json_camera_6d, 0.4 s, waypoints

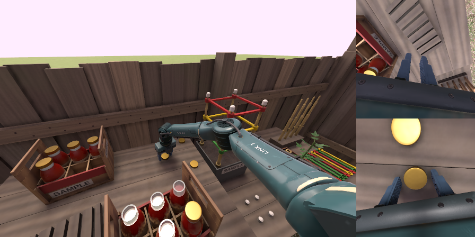R -77 224 711, -9 80 60, 82 -28 50, 62. L -429 181 253, 0 87 50, -34 47 -82, 20. Base. Camera 564, 0 -86 -50
{"right": {"position": [-0.077, 0.224, 0.711], "rotation": [-0.565, -0.532, 0.630, 0.820, -0.283, 0.497], "gripper": 0.062}, "left": {"position": [-0.429, 0.181, 0.253], "rotation": [0.942, 0.168, -0.290, -0.335, 0.471, -0.816], "gripper": 0.020}, "base": [0.000, 0.000, 0.000]}

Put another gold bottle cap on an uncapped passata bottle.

{"right": {"position": [-0.077, 0.224, 0.711], "rotation": [-0.565, -0.534, 0.629, 0.821, -0.283, 0.497], "gripper": 0.023}, "left": {"position": [-0.429, 0.181, 0.253], "rotation": [0.942, 0.167, -0.290, -0.335, 0.471, -0.816], "gripper": 0.020}, "base": [0.000, 0.000, 0.000]}
